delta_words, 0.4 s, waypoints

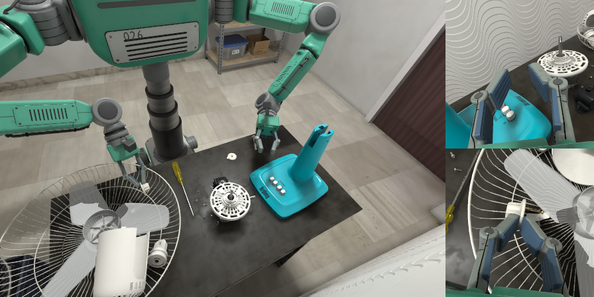R -214 556 343, 38 76 -52, -83 3 -56, 4. L 171 496 442, -14 5 -99, -99 0 14, 25. Base. Camera 649, 5 75 66, 100 -6 0

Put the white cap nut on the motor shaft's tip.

R right 28 up 37 near 2 tipaway 3 cw 6 tipright 16 close 4 L right 0 tipaway 0 B500500500
